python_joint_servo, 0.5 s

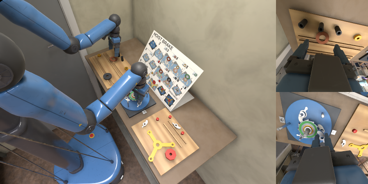R joints -16 6 99 0 -105 -10, 456 -108 81, 0 0 -100, 43 -90 0, 20. L joints 15 22 77 -3 -109 -16, 508 344 85, -19 0 -98, 1 -100 0, 87. Torso joints 803. Base. Camera 210 -524 790, 30 52 -80, 86 -51 -1
right.servo_j([-0.279, 0.105, 1.723, 0.002, -1.829, -0.169])
right.gripper.move(0.020)
left.servo_j([0.266, 0.378, 1.346, -0.056, -1.907, -0.273])
left.gripper.move(0.087)
torso.move(0.803)
base.move(0.000, 0.000, 0.000)

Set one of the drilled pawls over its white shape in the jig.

right.servo_j([-0.280, 0.104, 1.694, 0.001, -1.799, -0.168])
right.gripper.move(0.011)
